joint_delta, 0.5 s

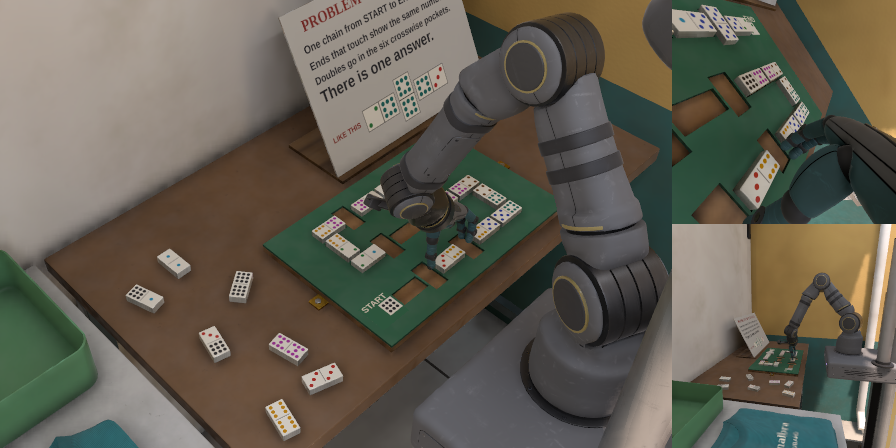R joints 23 33 20 126 -71 52 140, 370 -130 50, -12 -1 -99, 3 -100 0, 71, tips 12 -3 105, 18 81 105, 3 81 106. Torso joints 585. Base. Camera -162 646 1017, 51 -50 -70, -70 -71 0

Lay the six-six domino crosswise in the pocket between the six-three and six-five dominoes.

R390431599605452502551501t500500500i500501500m500501500 B500500500
